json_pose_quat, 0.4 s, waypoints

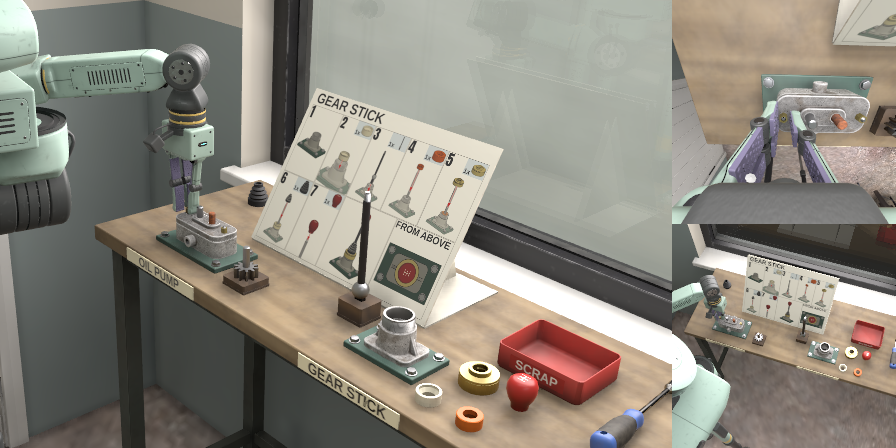R 557 153 76, 0 0 -100, 19 -98 0, 14. Base. Camera -100 -1219 700, 53 75 -40, 82 -56 5
{"arm": {"position": [0.557, 0.153, 0.076], "rotation": [0.001, 0.996, 0.094, 0.001], "gripper": 0.014}, "base": [0.000, 0.000, 0.000]}

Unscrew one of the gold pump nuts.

{"arm": {"position": [0.555, 0.152, 0.076], "rotation": [-0.001, 0.983, -0.185, 0.000], "gripper": 0.000}}
